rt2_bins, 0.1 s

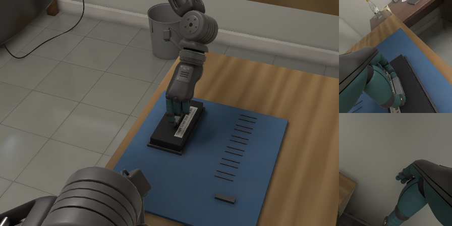R 535 -382 309, 0 0 -100, 100 0 0, 96, tips 15 -12 123, 21 106 124, 4 106 125, -13 107 122. L 270 242 49, 0 -2 -100, 0 100 -2, 25, tips 15 -19 124, 15 -73 125, 7 -45 63, -10 -43 56. Camera 578 -591 830, -28 70 -66, 93 36 -1

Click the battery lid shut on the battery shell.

0 128 128 128 128 128 128 0 128 128 128 128 128 128 128 128 128 128 128 128 128 128 125 128 128 128 230 128 128 128 128 128 128 128 128 128 128 128 128
